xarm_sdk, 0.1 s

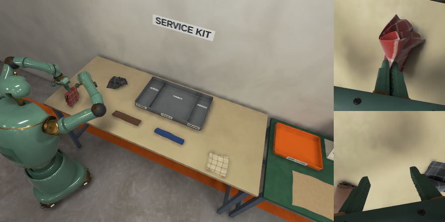R 526 -261 153, 26 0 -97, 69 70 18, 70. L 477 -49 132, 1 -31 -95, 3 95 -31, 3. Base. Camera -287 -1095 1287, 60 17 -78, 35 -93 7
right.set_servo_cartesian([526.1, -260.6, 153.0, 169.5, 10.5, 133.8])
right.set_gripper_position(544)
left.set_servo_cartesian([477.1, -49.1, 131.5, -162.0, 1.0, 178.4])
left.set_gripper_position(23)
base.move(0.0, 0.0, 0.0)

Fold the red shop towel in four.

left.set_servo_cartesian([476.4, -53.5, 138.1, -158.7, 1.0, 178.4])
left.set_gripper_position(0)
